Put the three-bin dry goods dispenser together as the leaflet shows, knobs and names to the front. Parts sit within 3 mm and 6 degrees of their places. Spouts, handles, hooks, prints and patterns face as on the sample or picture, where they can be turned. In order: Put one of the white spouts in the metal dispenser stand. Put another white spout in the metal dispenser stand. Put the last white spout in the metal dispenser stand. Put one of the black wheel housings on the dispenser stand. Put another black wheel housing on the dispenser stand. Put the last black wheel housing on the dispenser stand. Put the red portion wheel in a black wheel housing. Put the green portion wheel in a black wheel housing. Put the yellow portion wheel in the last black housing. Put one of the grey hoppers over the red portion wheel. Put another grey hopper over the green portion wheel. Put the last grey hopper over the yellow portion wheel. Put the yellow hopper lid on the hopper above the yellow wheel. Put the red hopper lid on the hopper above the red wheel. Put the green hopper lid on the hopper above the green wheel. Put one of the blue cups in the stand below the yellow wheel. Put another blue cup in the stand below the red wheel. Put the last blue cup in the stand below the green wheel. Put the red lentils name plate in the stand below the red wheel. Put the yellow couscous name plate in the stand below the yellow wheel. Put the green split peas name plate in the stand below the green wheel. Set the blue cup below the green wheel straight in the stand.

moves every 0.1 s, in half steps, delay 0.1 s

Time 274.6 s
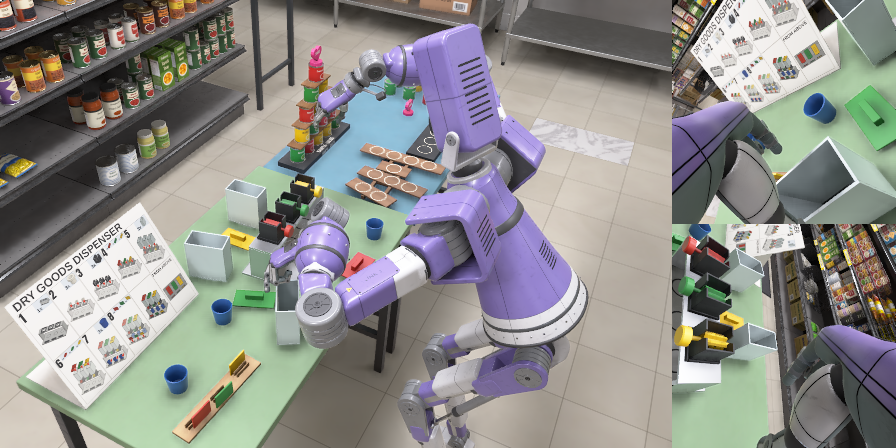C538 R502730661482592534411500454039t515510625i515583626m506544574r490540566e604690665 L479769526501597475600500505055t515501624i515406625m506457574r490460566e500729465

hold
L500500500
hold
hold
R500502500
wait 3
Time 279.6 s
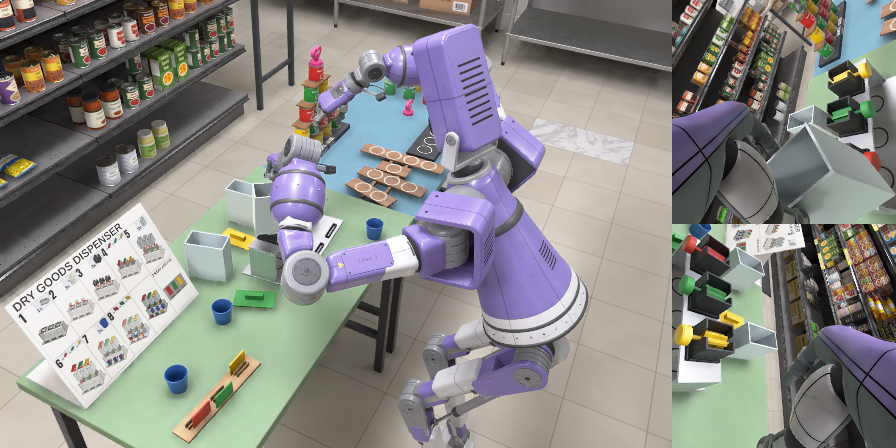C538 R502731661482592534411500454039t515510625i515583626m506544574r490540566e604691665 L469725573467594502512506401035t515488624i515420625m507455563r490457556e490714484

L489480558504550502500
L491498543504544502500
L493520523502536503500
L497538507502530503500
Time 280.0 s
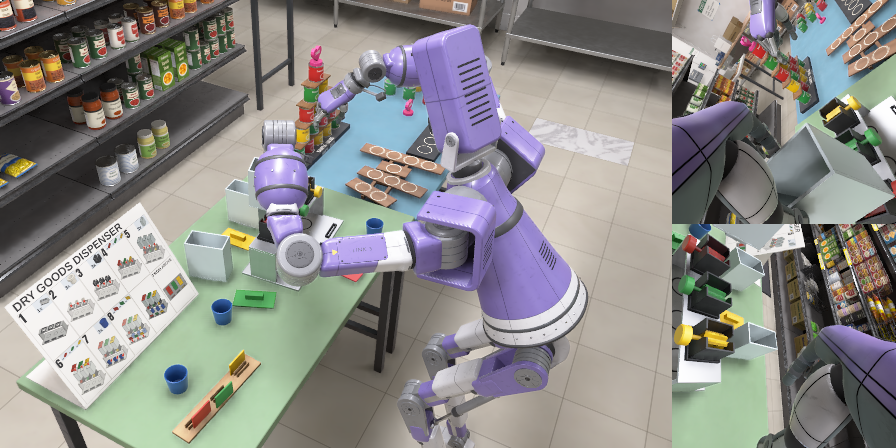C538 R502731661482592534411500454039t515510625i515583626m506544574r490540566e604691665 L467722584468594516476508403035t515488624i516420625m507455563r490457556e488716492

R502500499 L500544500503522501500
L499534498502512499500
L499520498500506500500
hold
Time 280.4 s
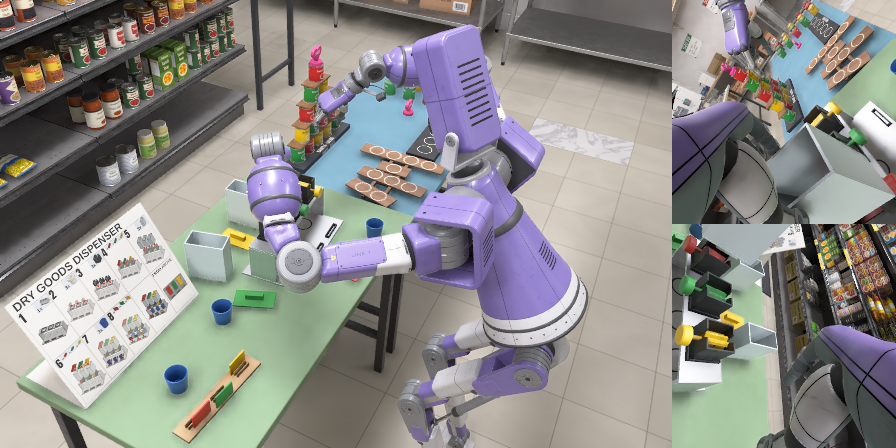C538 R502731660482592534411500454039t515510625i515583626m506544574r490540566e604691665 L467730585470593521463509408035t515488624i516421625m507455563r490457556e488721491

hold
hold
L500506500501498502500
L502512499504496502500
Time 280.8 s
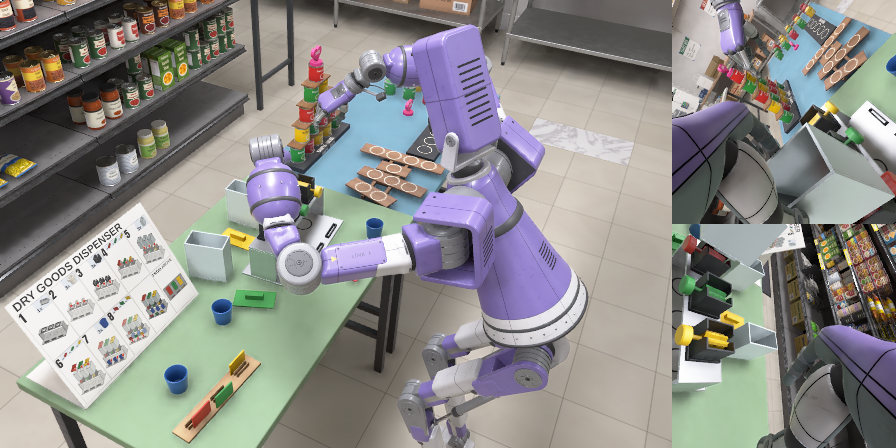C538 R502731660482592534411500454039t515510625i515583626m506544574r490540566e604691665 L467731585470593522462509408035t515488624i516421625m507455563r490457556e488721491

L501514497t502482498
L499510498
L502506496
L506504494
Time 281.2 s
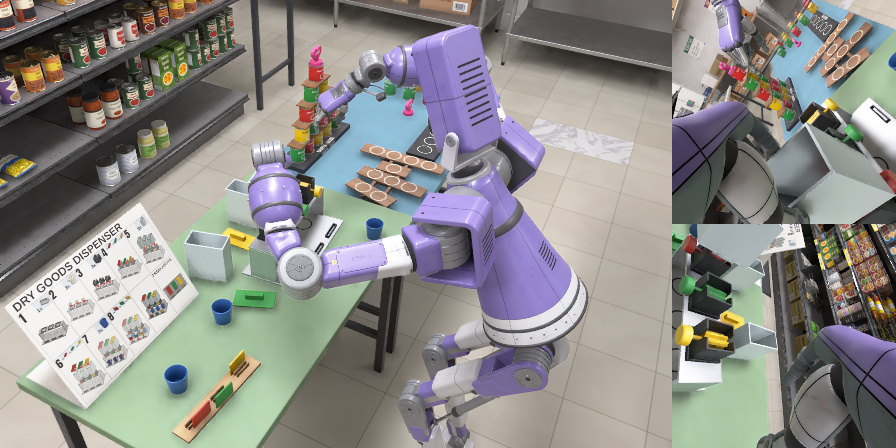C538 R502731660482592534411500454039t515510625i515583626m506544574r490540566e604691665 L467734584469592522463510407035t516488624i516421625m507455563r490457556e489723489

L505500492
L504500495
L501504502496500498500
L496506509491500496500
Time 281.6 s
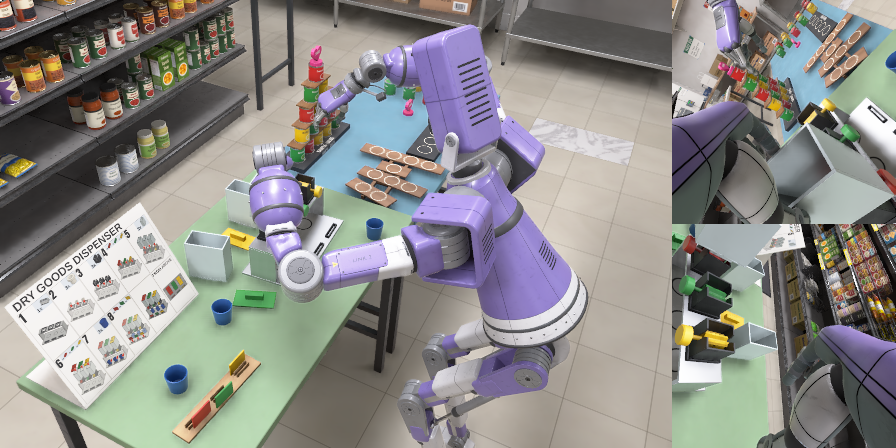C538 R502731660482592534411500454039t515510625i515583626m506544574r490540566e604691665 L468734583469593522463510407035t516488624i516421625m507455563r490457556e489723489

L489506521484500493500
L486508530480500491500
L492504521487500494500
hold
